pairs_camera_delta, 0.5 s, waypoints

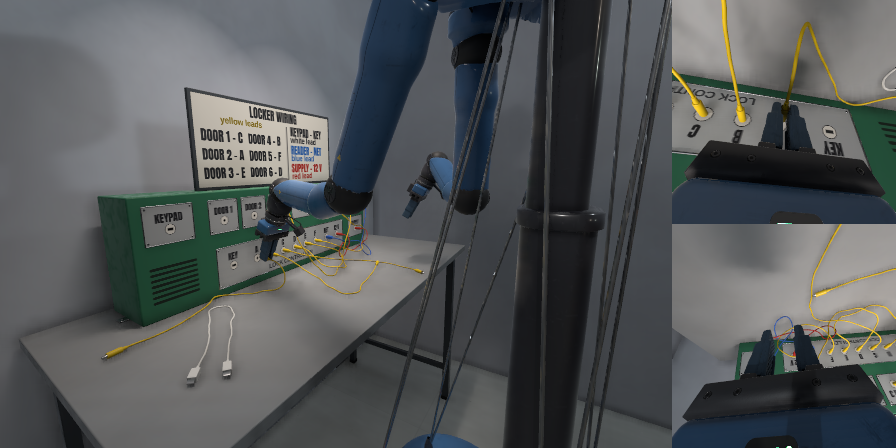R 282 -40 1204, -40 84 36, -45 16 -88, 29. L -220 100 972, -30 88 37, -58 14 -80, 11. Base. Camera 1157, -2 -99 -17

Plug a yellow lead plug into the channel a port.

R: position x=-1 y=+0 z=+0 | L: position x=-7 y=+4 z=+5 rotation rx=+0.5 ry=-0.1 rz=+0.1 grip=-11
